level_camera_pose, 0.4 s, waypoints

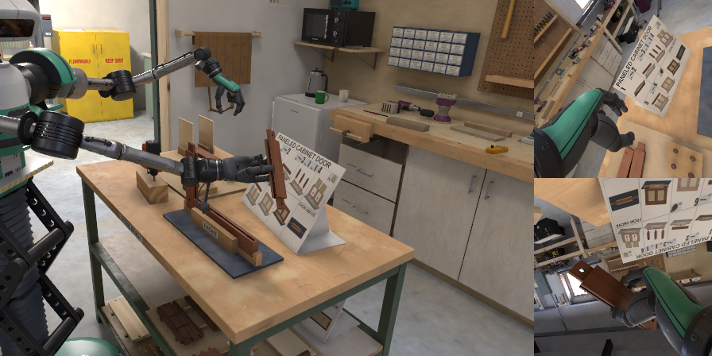R 38 397 1084, 85 -40 -33, 50 45 74, 43, tips 20 24 125, 26 82 126, 4 81 125, -10 40 66, -21 39 60. L -122 363 1580, -1 100 0, -99 -1 13, 40, tips 15 -19 124, 23 -75 125, 6 -74 125, -10 -40 66, -22 -39 60. Base. Camera 700, 2 37 93, 100 -6 0
R510599521585460467550545574043t500500500i500500500m500500500r500500500l500500500 L469591645499600500401499513040t500500500i500500500m500500500r500500500l500500500 B500500500

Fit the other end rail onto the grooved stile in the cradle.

R508601521582447478555561557028t501535487i499481497m500483495 Lr500500499l501500500
